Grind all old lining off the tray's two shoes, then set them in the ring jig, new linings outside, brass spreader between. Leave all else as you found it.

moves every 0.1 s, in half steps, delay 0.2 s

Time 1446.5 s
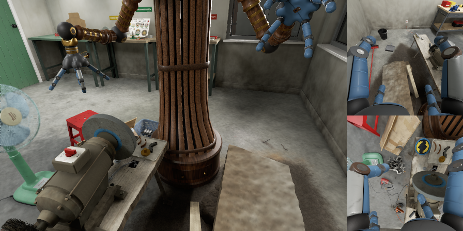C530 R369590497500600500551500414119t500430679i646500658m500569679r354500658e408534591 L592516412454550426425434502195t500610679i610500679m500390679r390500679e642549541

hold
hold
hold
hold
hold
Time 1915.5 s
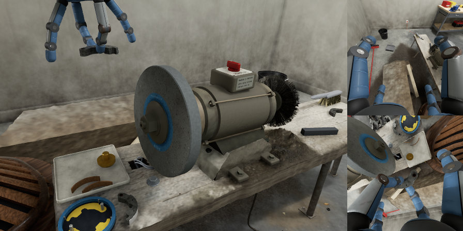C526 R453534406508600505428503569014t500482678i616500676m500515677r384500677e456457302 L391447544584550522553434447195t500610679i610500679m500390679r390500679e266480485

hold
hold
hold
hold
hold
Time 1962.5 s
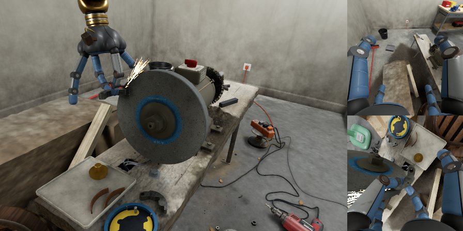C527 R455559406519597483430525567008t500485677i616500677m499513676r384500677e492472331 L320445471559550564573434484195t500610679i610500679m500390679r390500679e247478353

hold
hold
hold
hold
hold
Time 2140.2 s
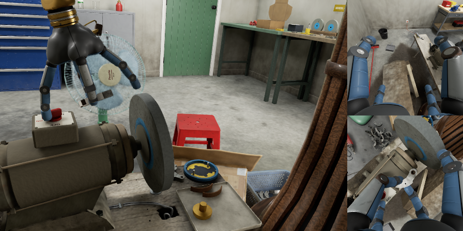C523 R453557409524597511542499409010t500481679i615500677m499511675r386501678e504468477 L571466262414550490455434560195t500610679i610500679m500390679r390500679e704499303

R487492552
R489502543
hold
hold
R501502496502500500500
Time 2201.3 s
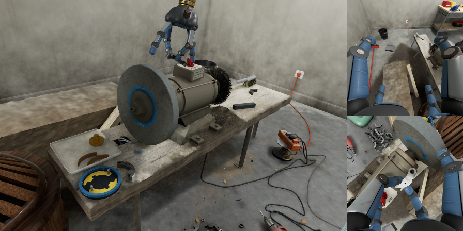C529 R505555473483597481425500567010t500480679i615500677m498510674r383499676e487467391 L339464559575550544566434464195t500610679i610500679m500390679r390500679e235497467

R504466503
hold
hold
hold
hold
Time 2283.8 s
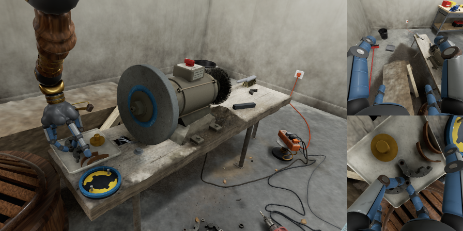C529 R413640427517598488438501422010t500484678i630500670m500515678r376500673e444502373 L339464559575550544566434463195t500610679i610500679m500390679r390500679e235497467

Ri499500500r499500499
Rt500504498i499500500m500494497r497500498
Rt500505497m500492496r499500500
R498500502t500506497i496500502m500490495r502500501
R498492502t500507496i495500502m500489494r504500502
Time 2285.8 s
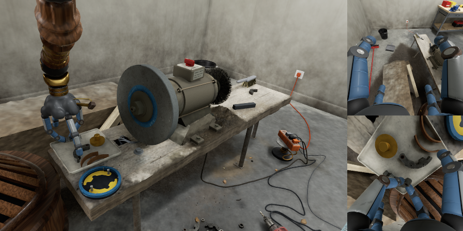C529 R410631432500600500426500432010t500484678i616500677m500514678r384500677e450496362 L339464559575550544566434463195t500610679i610500679m500390679r390500679e235497467

R494500509
R494500507
R494498507
R492496509
R492496509
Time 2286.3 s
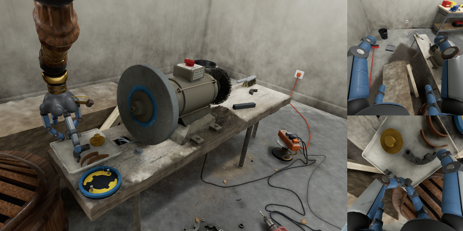C529 R408630434500600500426500433010t500485678i616500677m500514678r384500677e449497364 L339464559575550544566434463195t500610679i610500679m500390679r390500679e235497467

R492496509m501489493
R492494511
R492494511
R492496511
R492498511
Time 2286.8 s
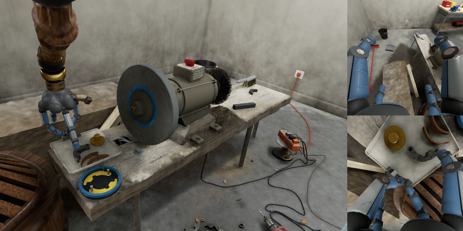C529 R406628436500600500426500433010t500485678i616500677m499514678r384500677e448498364 L339464559575550544566434463195t500610679i610500679m500390679r390500679e235497467

R492498511
R492498511
R489498514
R484498517
R487500514m502488494
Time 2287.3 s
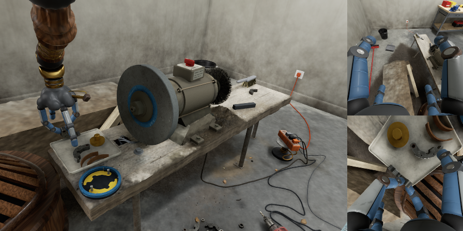C529 R404627439500600500426500433010t500485677i616500677m500515678r384500677e447499366 L339464559575550544566434463195t500610679i610500679m500390679r390500679e235497467

R494502507
hold
Rt499505498m501490495
Rt500502499m501494497
Ri504500498m501495497r497500498
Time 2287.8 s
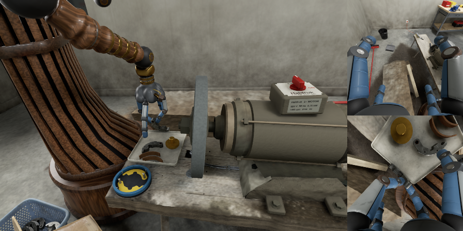C529 R466612446500600500403500526010t500485678i616500677m501515678r384500677e428485370 L532449563578550461505434425195t500610679i610500679m500390679r390500679e399482601

R501502499i505500498m501494497r495500497
R500500494i506500497r494500497
R500498492m500494497r495500498
R498498487499500501500i503500498
R498498484
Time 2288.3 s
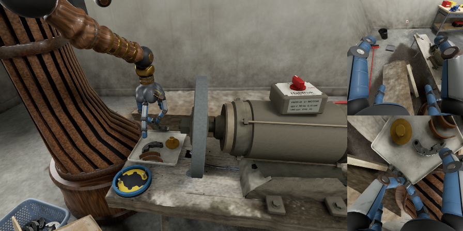C529 R466612445500600500403500526011t500484678i621500674m501515678r378500674e427485368 L532449563578550461505434425195t500610679i610500679m500390679r390500679e399482601

R496500484492500503500
R490504490477500506500
R486510497463500509500t500504498
R484512499459500510500t500506497i498500501m500493496r502500501
R484512499458498512500i496500502m500491495r504500502
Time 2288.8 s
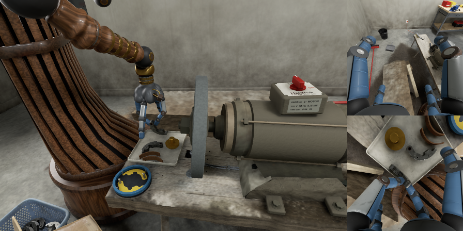C529 R464612440496599485403500526011t500484678i623500673m501515678r377500674e429487373 L532449563578550461505434425195t500610679i610500679m500390679r390500679e399482601

R483512497456500510500t500508496i495500503m500490494r505500502
R482514499456500510500t500508496i495500503m499489494r505500502
R484514499456500510500t500509495m499487493
R486510500466498509500i497500501r502500501
R493504502482498504500m500486492
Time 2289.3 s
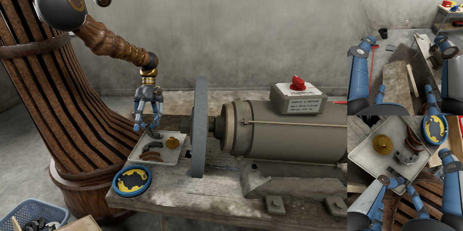C529 R459615438486585450403500526010t500485678i617500676m501515678r383500676e431496399 L532449563578550461505434425195t500610679i610500679m500390679r390500679e399482601

hold
hold
hold
hold
R503508506493502502500
R503512511486502503500
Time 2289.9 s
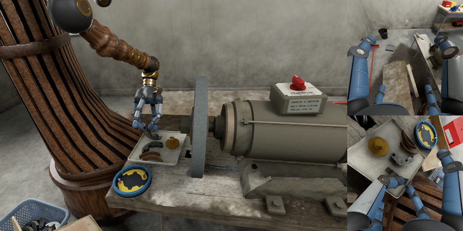C529 R458615438485581443403500525009t500485678i616500677m500515678r384500677e430497405 L532449563578550461505434425195t500610679i610500679m500390679r390500679e399482601

R503510514484500504500
R503506514486500503500t500506497r501500500
R503506514492500503500
R504506513
R506506514503498500500m503485491
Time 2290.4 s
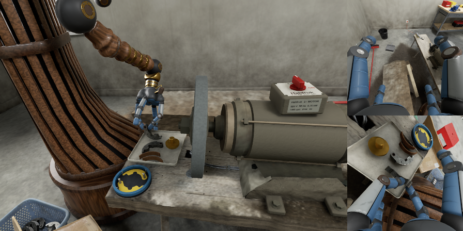C529 R458616440482574435404500526009t500485677i616500677m499515678r385500677e428499420 L532449563578550461505434425195t500610679i610500679m500390679r390500679e399482601

R506508517508498497500
R506508514513500496500
R504508510516500496500
hold
R501504501504500501500
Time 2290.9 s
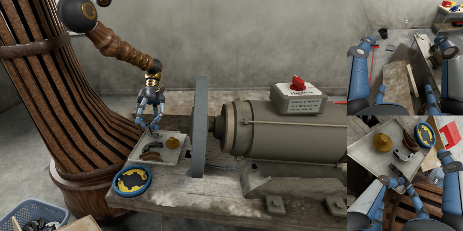C529 R459617444484578439403501526009t500485678i616500677m500515678r385500677e429499417 L532449563578550461505434425195t500610679i610500679m500390679r390500679e399482601

hold
hold
R504506501511502497500e498496459
R507506501524502495500
R504508499528500494500
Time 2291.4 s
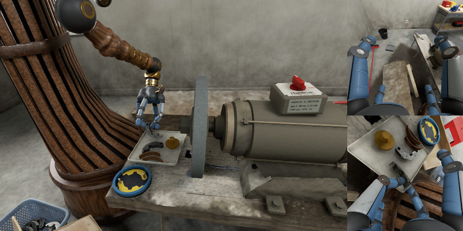C529 R460618444486582444403501526009t500485678i616500677m500515678r385500677e429499413 L532449563578550461505434425195t500610679i610500679m500390679r390500679e399482601

R501508496528500494500
R501508496528500494500
R501506493528500494500
R501508493530500495500
R501508493531500494500
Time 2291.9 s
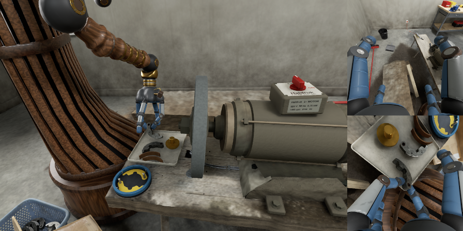C529 R461619444492594467403501526009t500485678i616500677m501515678r385500677e429495392 L532449563578550461505434425195t500610679i610500679m500390679r390500679e399482601

R501508493531500494500
R501506493528502494500
R500504497517502497500m498485492
hold
hold
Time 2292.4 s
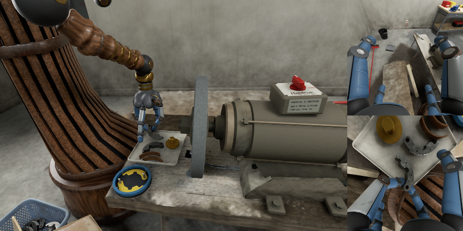C529 R461621443497599489403500526009t500485678i616500677m503514678r385500677e427489377 L532449563578550461505434425195t500610679i610500679m500390679r390500679e399482601

hold
R506502500511516497500
R508502500521532493500
R507502501515542493500
R507502507506546497500
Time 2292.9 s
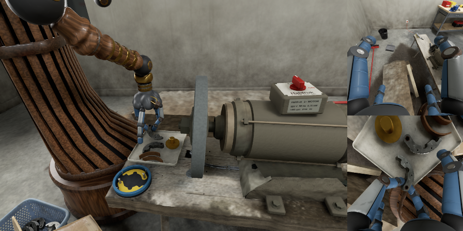C529 R462621443499600498407500537009t500485678i616500677m502514678r385500677e424488374 L532449563578550461505434425195t500610679i610500679m500390679r390500679e399482601

R504502513503548500500
R504502510500548500500
R506504506500546500500m497486491
R509504506500546500500
R509502503499548499500
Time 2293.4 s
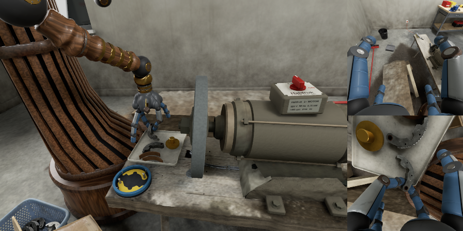C529 R463621445500600500429500570009t500485678i616500677m502514678r385500677e414490378 L532449563578550461505434425195t500610679i610500679m500390679r390500679e399482601

R508502497499548499500
R510502493499546499500
R511502491499546499500e480502509
R510502490499546499500
R510504487499546499500
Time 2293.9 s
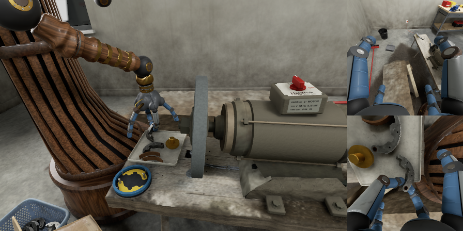C529 R465621444501600499466501594009t500485678i616500677m502514678r385500677e408491383 L532449563578550461505434425195t500610679i610500679m500390679r390500679e399482601

R511504489499548499500
R511504489497548497500
R511502489499546496500
R510502490500546497500
R511502489500546497500
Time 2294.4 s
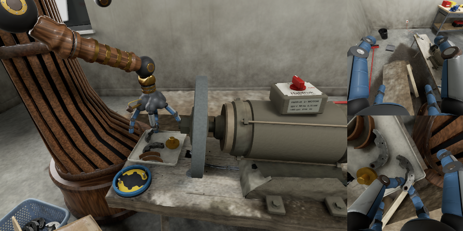C529 R468621441502600497511503599009t500485678i616500677m502514678r385500677e402492388 L532449563578550461505434425195t500610679i610500679m500390679r390500679e399482601

R513504490499546496500
R511504489499546496500
R511504489499546496500m496486492
R511504489499548496500
R510502490499548496500
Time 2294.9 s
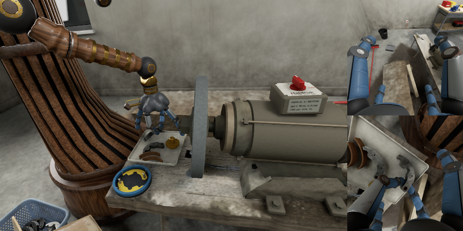C529 R471621437504600495553502585009t500485678i616500677m501514678r385500677e398493394 L532449563578550461505434425195t500610679i610500679m500390679r390500679e399482601

R511502489499546496500
R511504489499542496500
R507510493496528493500
R503516500493514493500
R500518503490504493500t501506497m499488493
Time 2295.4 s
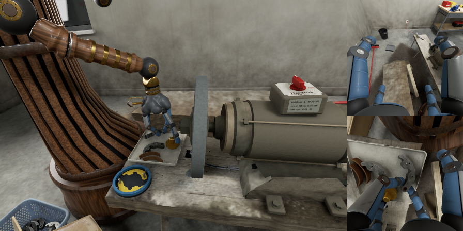C529 R474622434505600492583500556009t500485678i616500677m500514678r385500677e395494400 L532449563578550461505434425195t500610679i610500679m500390679r390500679e399482601

R500518503491500494500t501503499m499493496
Rt501502499i503500499m500494497r497500499
R501504501499500499500i505500498r495500498
R501502501499500499500i506500498m500495497r494500498
Ri505500498r495500498
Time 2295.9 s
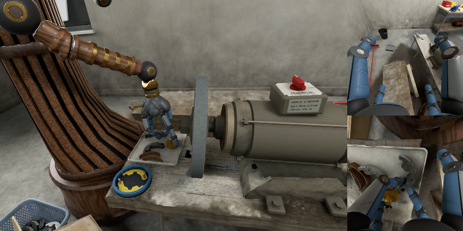C529 R474625433509599486585500553011t500483679i618500676m499514678r383500676e396495402 L532449563578550461505434425195t500610679i610500679m500390679r390500679e399482601

hold
Rm500496498
Rt500501499i499500500m500499499r501500500
Rt500499500m500501500
Rt500498500m500501500
Rt500498500m500502500
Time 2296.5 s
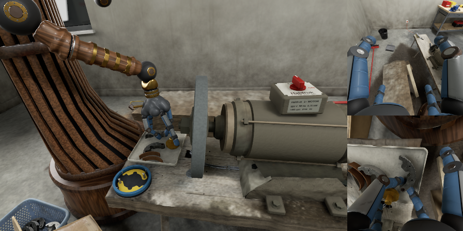C529 R474625433510598485585500553013t500482679i621500674m499516678r379500674e396495402 L532449563578550461505434425195t500610679i610500679m500390679r390500679e399482601

Rt500497500m500502500
Rt500495500i505500498m500506500r495500498
Rt500495500i513500492m500507500r485500492
Ri518500488r481500488
Ri516500489m501504501r484500489
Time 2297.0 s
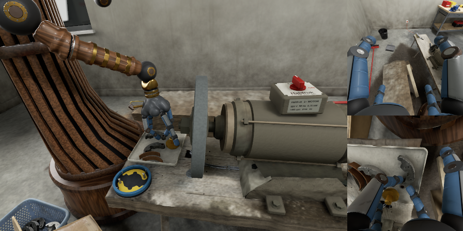C529 R474625433510598485585500553025t500477679i629500670m499521678r370500670e396495402 L532449563578550461505434425195t500610679i610500679m500390679r390500679e399482601

Ri512500491r489500491
Ri508500494r493500494
Rr496500496
hold
Ri501500499r498500499
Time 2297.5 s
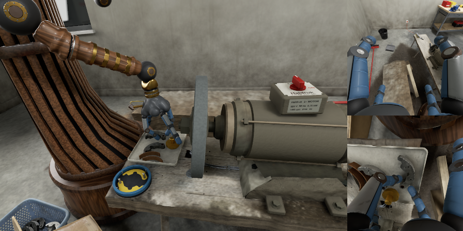C529 R474625433510598485585500553028t500476679i645500658m500524679r356500659e396495402 L532449563578550461505434425195t500610679i610500679m500390679r390500679e399482601

hold
hold
R499484501e491494483
R499468501499496501500i502500498
R494470503502476507500
R490480504504454513500
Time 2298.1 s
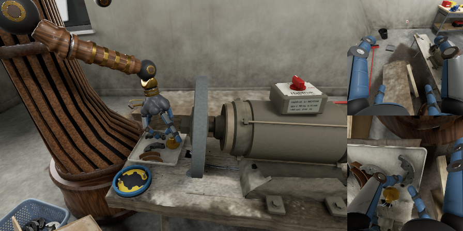C529 R474621434510598485584500554028t500476679i644500659m500524679r354500658e395494400 L532449563578550461505434425195t500610679i610500679m500390679r390500679e399482601

R489488506507442513500
R487492507507436513500
R486494506509434514500
R487496507510434513500
R485500507507434507500e522486449
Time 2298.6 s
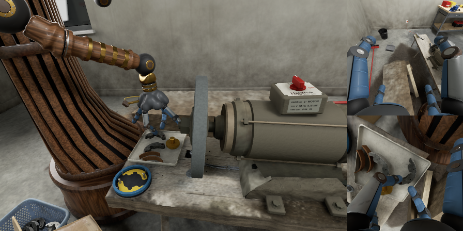C529 R470617435503600495544503590028t500476679i644500659m500524679r354500658e397492390 L532449563578550461505434425195t500610679i610500679m500390679r390500679e399482601

R485504507504432504500
R486508509503432503500
R485510507501432501500
R483510509500432500500
R486510509500436500500
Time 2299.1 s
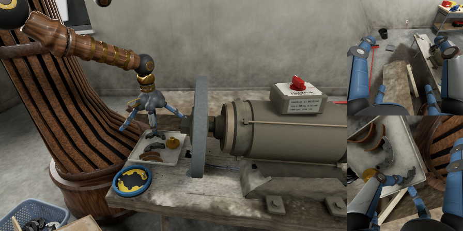C529 R466618437500600500481500598028t500476679i644500659m500524679r354500658e405489379 L532449563578550461505434425195t500610679i610500679m500390679r390500679e399482601

R489516506500454500500
R493522502500474500500
R497524503500488500500
R500522503
R499520504500498500500
